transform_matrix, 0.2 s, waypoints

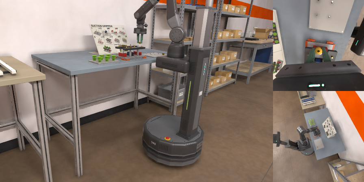R 414 74 982, 0 -1 -100, -98 -21 0, 24. Base. Camera -880 1415 1153, 66 -68 -33, -70 -71 5
matrix: 0.215 -0.977 -0.003 0.414 -0.977 -0.215 -0.008 0.074 0.007 0.004 -1.000 0.982; gripper: 0.024
base: 0.000 0.000 0.000

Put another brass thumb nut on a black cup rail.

matrix: 0.668 -0.744 -0.001 0.438 -0.744 -0.668 -0.004 0.130 0.003 0.003 -1.000 0.990; gripper: 0.000
base: 0.000 0.000 -0.001
